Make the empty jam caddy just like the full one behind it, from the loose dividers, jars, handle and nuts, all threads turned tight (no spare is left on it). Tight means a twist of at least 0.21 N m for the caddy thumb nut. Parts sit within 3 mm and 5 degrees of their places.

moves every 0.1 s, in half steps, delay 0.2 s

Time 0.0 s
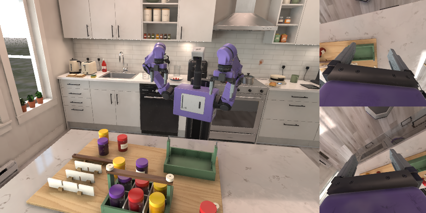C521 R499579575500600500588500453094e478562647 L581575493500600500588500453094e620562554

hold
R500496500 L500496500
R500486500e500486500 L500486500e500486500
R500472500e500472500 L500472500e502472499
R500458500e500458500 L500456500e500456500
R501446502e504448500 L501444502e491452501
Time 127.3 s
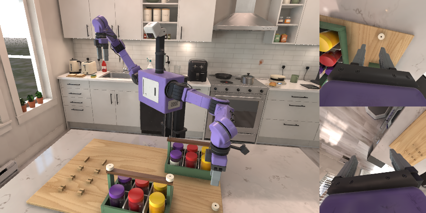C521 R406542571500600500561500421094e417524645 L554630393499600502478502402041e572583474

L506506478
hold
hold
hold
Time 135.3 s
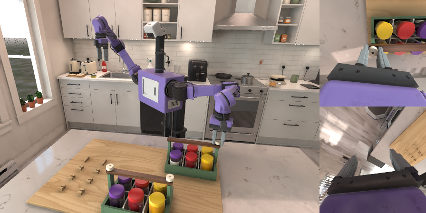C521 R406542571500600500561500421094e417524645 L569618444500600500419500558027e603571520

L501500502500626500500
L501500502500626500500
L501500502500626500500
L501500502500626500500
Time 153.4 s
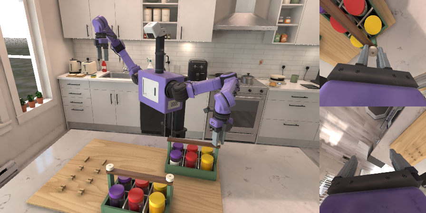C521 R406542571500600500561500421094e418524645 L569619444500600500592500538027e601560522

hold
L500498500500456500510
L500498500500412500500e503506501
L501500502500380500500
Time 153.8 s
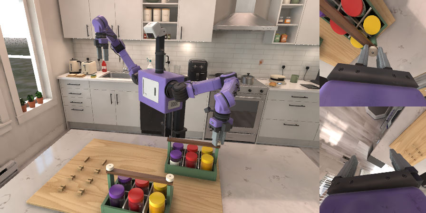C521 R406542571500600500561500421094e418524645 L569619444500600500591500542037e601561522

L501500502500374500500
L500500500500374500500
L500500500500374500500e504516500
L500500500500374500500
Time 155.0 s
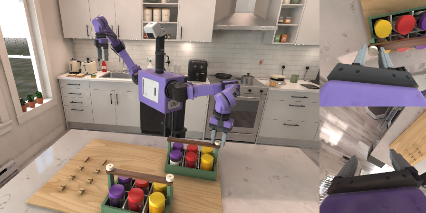C521 R406542571500600500561500421094e417524645 L569619444500600500407500537037e603571521

L500500500500374500500
L500500500500374500500
L500500500500374500500
L500500500502374499500
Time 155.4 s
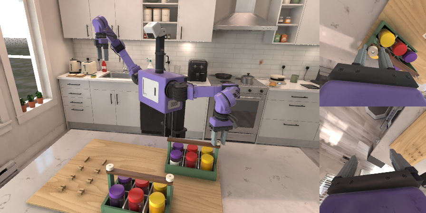C521 R406542571500600500561500421094e417524645 L569619444499600500408499460037e604577520

L500500500502372499500e499526491
L500500500502372499500
L500500500500374500500
L498500501500374500500
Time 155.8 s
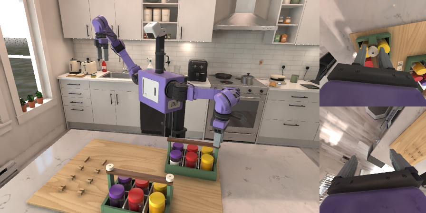C521 R406542571500600500561500421094e417524645 L569619444500600500464500407037e604582518

L498500501500380500500
L498500501500414500500
L500500500500460500480
L501500502502528499500
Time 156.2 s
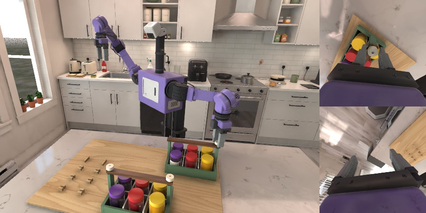C521 R406542571500600500561500421094e417524645 L569619444500600500534500406037e603588517

L501500502502582499500e504468507
L501500502500616500500
L501500502500626500500
L501500502500628500500
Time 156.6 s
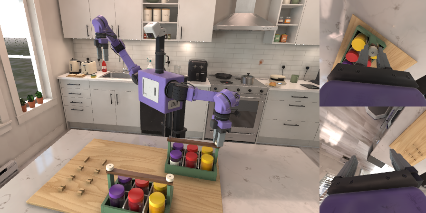C521 R406542571500600500561500421094e417524645 L569619444500600500500500400027e603585518

L501500502499628498500
L501498502499630498500
L501498502499630498500
L501498502500630500500
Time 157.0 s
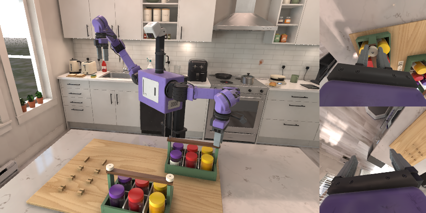C521 R406542571500600500561500421094e417524645 L569619444500600500429500429027e604579519

L501498502500630500500e497462506
L501498502500628500500
L501498502499628498500
L501498502499630498500
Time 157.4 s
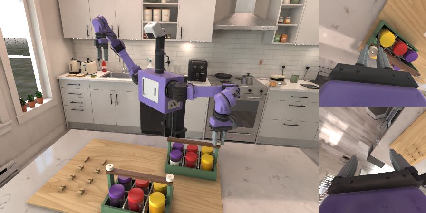C521 R406542571500600500561500421094e418524645 L569619444500600500400500501027e603573520

L501498502499630498500
L501498502500628500500
L501498502500628500500e495472503
L501498502499628498500
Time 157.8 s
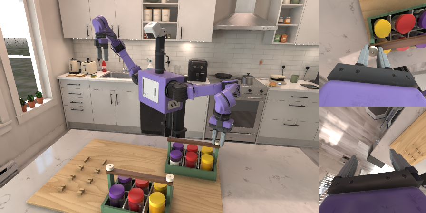C521 R406542571500600500561500421094e418524645 L569619444500600500431500572027e603569521

L501498502499628498500
L501498502500628500500
L501498502500628500500
L500498500500628500500e494474506
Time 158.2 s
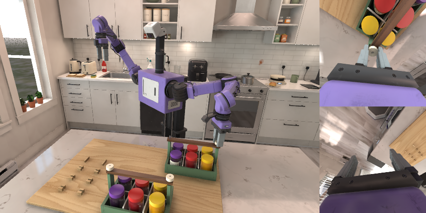C521 R406542571500600500561500421094e417524645 L569619444500600500503500600027e602565521

L500498500500628500500
L500498500500628500500
L501498502500620500500
L501498502500584500500
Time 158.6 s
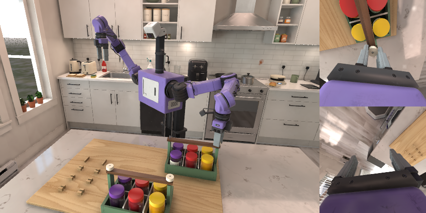C521 R406542571500600500561500421094e417524645 L569619444500600500573500568027e601561522

hold
L500498500500512500500
hold
hold
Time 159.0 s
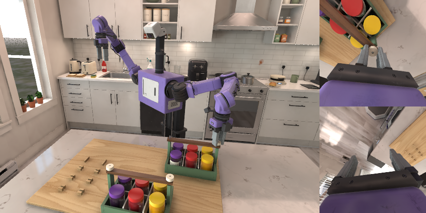C521 R406542571500600500561500421094e418524645 L569619444500600500593500537027e600560522

L500498500498456501510
L500498500498414501500e503508501
L501498502500382500500
L501500502500376500500
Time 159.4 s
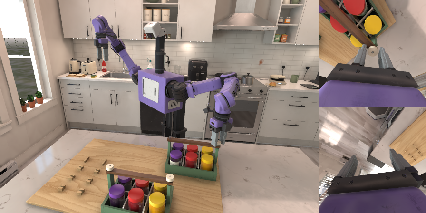C521 R406542571500600500561500421094e417524645 L569619444500600500582500557037e601561522

L500500500500376500500
L500500500500376500500e503514498
L500500500500376500500
L500500500500374500500
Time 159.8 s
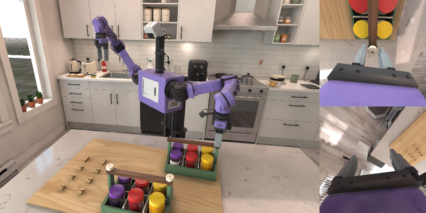C521 R406542571500600500561500421094e417524645 L569619444500600500520500598037e602564521

L498500501500374500500
L500500500500374500500
L500500500500376500500
L500500500500376500500e503518498
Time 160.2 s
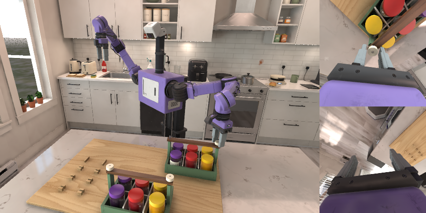C521 R406542571500600500561500421094e418524645 L569619444500600500445500584037e602568521

L500500500500374500500
L500500500500374500500
L500500500500374500500
L500500500500376500500
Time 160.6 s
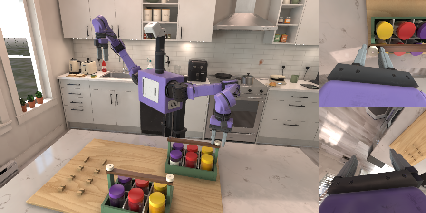C521 R406542571500600500561500421094e418524645 L569619444500600500402500521037e603572520

L498500501500376500500
L498500501500376500500
L498500501500374500500e500526493
L500500500500374500500
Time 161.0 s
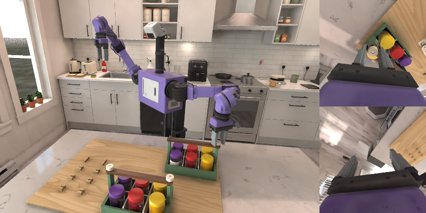C521 R406542571500600500561500421094e418524645 L569619444499600500415499447037e604577520

L500500500502376499500
L500500500502376499500
L500500500500376500500
L500500500500382500500
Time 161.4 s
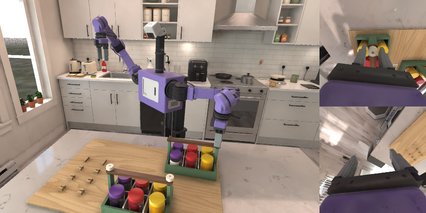C521 R406542571500600500561500421094e417524645 L569619444500600500477500403037e604582518

L500498500500414500500
L500498500500460500480
L501500502500528500500e502484503
L499500503500586500500
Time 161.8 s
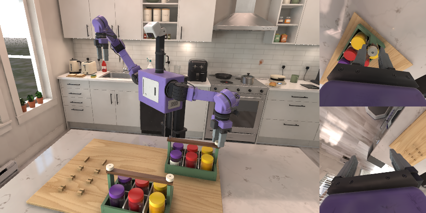C521 R406542571500600500561500421094e417524645 L569618444500600500532500405035e603587517

L501500502500620500500
L501500502499632498500
L501500502499634498500
L501500502499634498500
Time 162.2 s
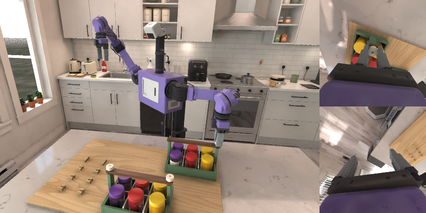C521 R406542571500600500561500421094e418524645 L569618444500600500473500404027e604582518

L499500503500634500500
L499500503500634500500
L501500502500636500500e498462508
L501500502500636500500
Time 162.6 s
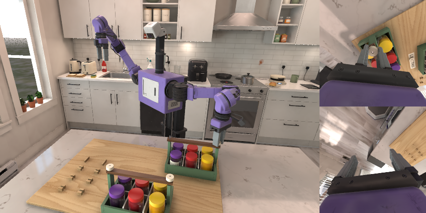C521 R406542571500600500561500421094e418524645 L569618444500600500411500454027e603577519

L501500502500634500500
L501500502500634500500
L501500502500634500500
L501500502500632500500
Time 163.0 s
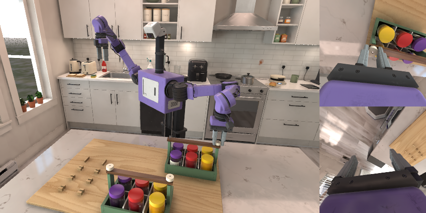C521 R406542571500600500561500421094e417524645 L569619444500600500406500534027e603571520

L501500502500622500500e495470507
L501500502500610500500
L501500502500602500500
L501500502500600500500
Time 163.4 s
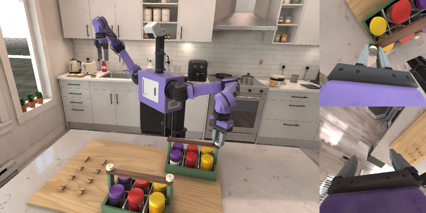C521 R406542571500600500561500421094e418524645 L569619444500600500454500589027e602566521

L501500502500598500500
L500500500500592500500
L498500501500564500500
hold
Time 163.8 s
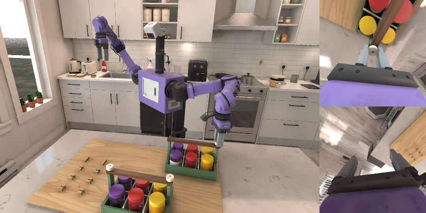C521 R406542571500600500561500421094e418524645 L570619444500600500510500599027e602564521

hold
hold
hold
L499500503500530500500
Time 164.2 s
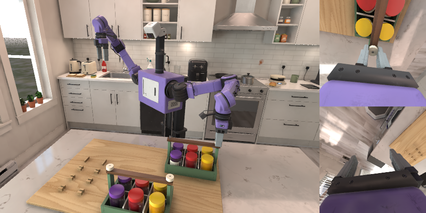C521 R406542571500600500561500421094e418524645 L570619444500600500523500597026e601564522

L499500503500554500500
L499500503500572500500
L499500503500572500500e496484500
L501500502500552500500
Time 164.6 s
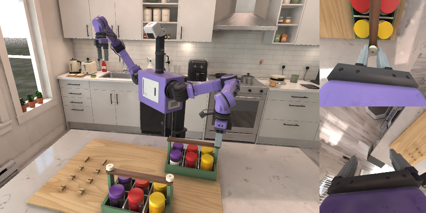C521 R406542571500600500561500421094e418524645 L569619444500600500546500589027e601563522

hold
hold
hold
hold
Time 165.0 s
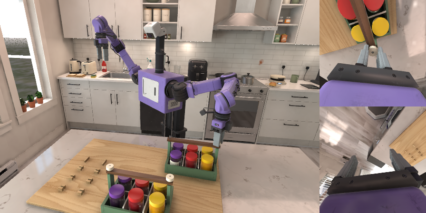C521 R406542571500600500561500421094e417524645 L569619444500600500564500576026e601561522

L501498502500526500500
L501498502500552500500
L501498502500570500500
L499500503500572500500
L499500503500552500500
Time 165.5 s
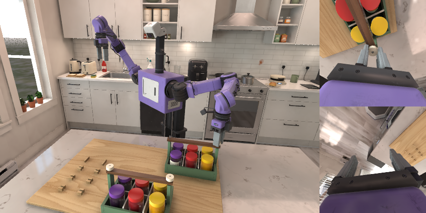C521 R406542571500600500561500421094e417524645 L569619444500600500577500564027e601561522

hold
L501500502500510500500
hold
hold
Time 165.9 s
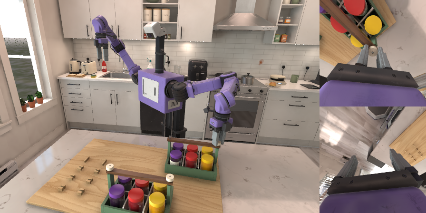C521 R406542571500600500561500421094e417524645 L569619444500600500591500541027e601560522

hold
L500500500500502500510
hold
hold
L500498500
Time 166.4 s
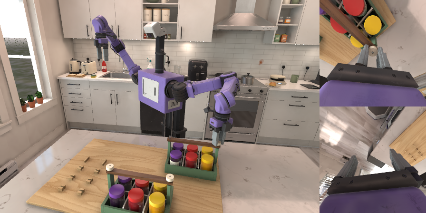C521 R406542571500600500561500421094e417524645 L569619444500600500592500540037e601560522

L500486500
L500464500
L492448498500490500500
L480446493500478500500
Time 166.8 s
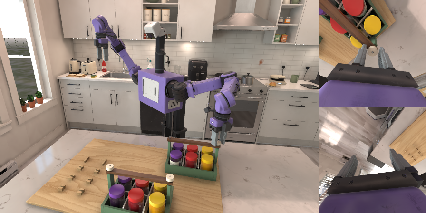C521 R406542571500600500561500421094e417524645 L569617444500600500592500540037e600559522

L466462490502466499500e489484476
L457482486502458499500
L456498484500456500504
L456504484500454500500
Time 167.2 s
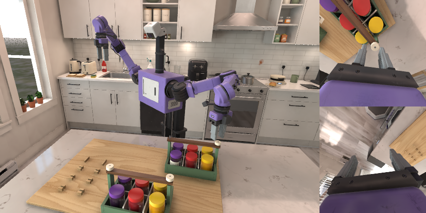C521 R406542571500600500561500421094e417524645 L565609443500600500585500552037e599557519

L456506484498454501500
L454508485500454500500
L454510485500454500500
L454512485500454500500
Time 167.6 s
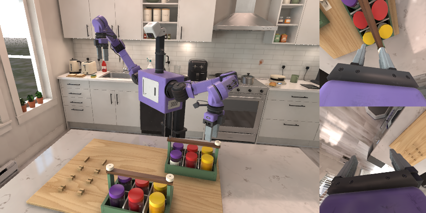C521 R406542571500600500561500421094e417524645 L557610440500600500567500574041e598559512

L454514485498454501500
L454514485498456501500e487510466
L454516485498456501500
L456516484500454500500
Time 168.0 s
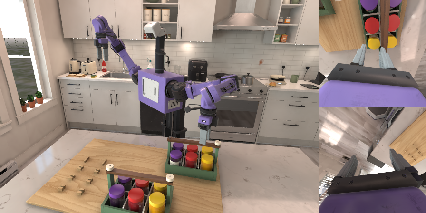C521 R406542571500600500561500421094e417524645 L549612437500600500543500590041e596562506

L454516485500454500500
L454516485500454500500
L454518485500454500500
L456518484498454501500
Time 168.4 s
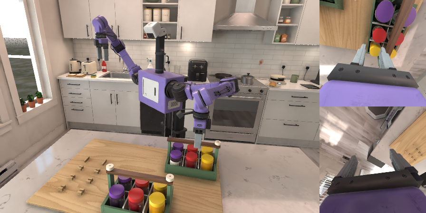C521 R406542571500600500561500421094e417524645 L541615434500600500516500599041e593565499

L456518484498454501500
L454518485498454501500
L454518485500454500500
L454518485500454500500
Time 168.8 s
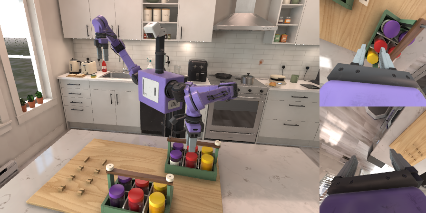C521 R406542571500600500561500421094e417524645 L533618431500600500487500599041e589569492

L456518484500456500500
L454518485498456501500
L454518485498454501500
L454518485500454500500
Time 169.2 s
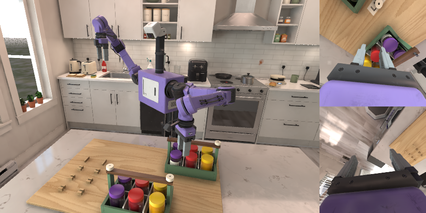C521 R406542571500600500561500421094e417524645 L525621428500600500460500592041e585573485

L454518485500454500500
L456518484500454500500
L456518484498454501500
L456518484498454501500
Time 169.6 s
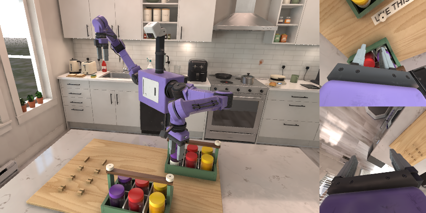C521 R406542571500600500561500421094e417524645 L517625425500600500435500576041e579578479

L454518485498456501500
L455518487500456500500
L455518487500456500500
L457518486500456500500
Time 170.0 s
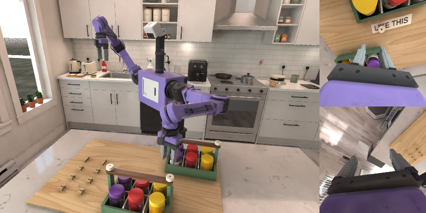C521 R406542571500600500561500421094e417524645 L509628423500600500417500555041e573581475

L461516485500460500500
L468512489500468500500
L477508492498476501500
L484504496498484501500
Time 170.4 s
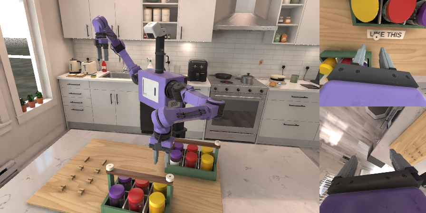C521 R406542571500600500561500421094e417524645 L501631420500600501405500531041e567585471

L492502498
hold
hold
hold
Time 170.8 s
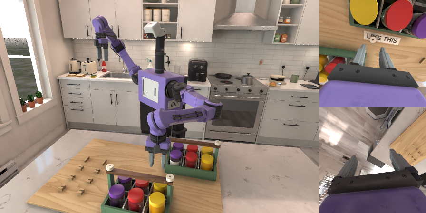C521 R406542571500600500561500421094e417524645 L499632419500600500403500522041e565585470

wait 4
L500522500
L500546500
L500574500
L500586500
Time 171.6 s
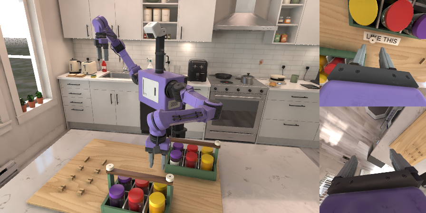C521 R406542571500600500561500421094e417524645 L499635419500600500403500523041e565586470

L500586500500498500500
L500578500
L500558500
L500540500
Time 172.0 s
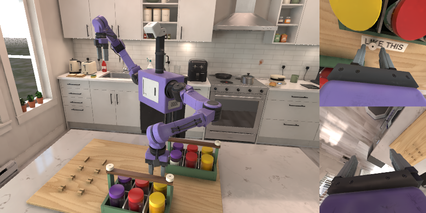C521 R406542571500600500561500421094e417524645 L499650419500600500402500522041e565588470

L500520500
hold
L500502500
hold
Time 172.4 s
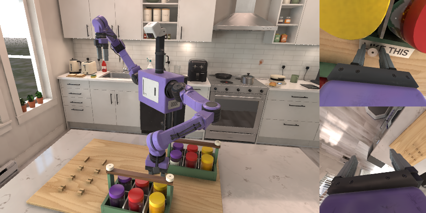C521 R406542571500600500561500421094e417524645 L499656419500600500402500522041e564589470

L501500502500500500460
hold
hold
hold
hold
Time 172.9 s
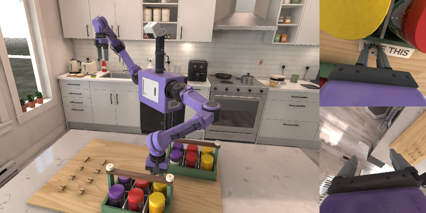C521 R406542571500600500561500421094e417524645 L499656419500600500402500522026e565589470

hold
L501472502500498500500
L502444508500492500500
L505424520500478500500
L507424533500464500500
L509430539500456500500
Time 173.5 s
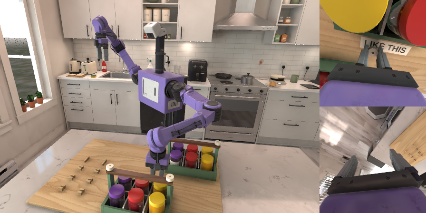C521 R406542571500600500561500421094e417524645 L499648420500600500401500517026e566587471

L509438539502454499500
L511444540502454499500
L511446540502452499500
L510444541502452499500
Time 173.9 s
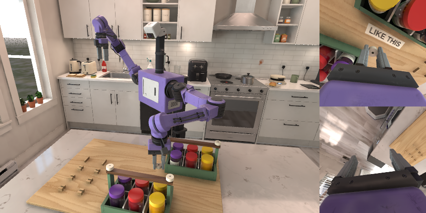C521 R406542571500600500561500421094e418524645 L501636427500600499401500489026e571583473

L510444541502452499500
L510444541500454500500
L510444541500454500500e518484515
L510444541500454500500e515484514
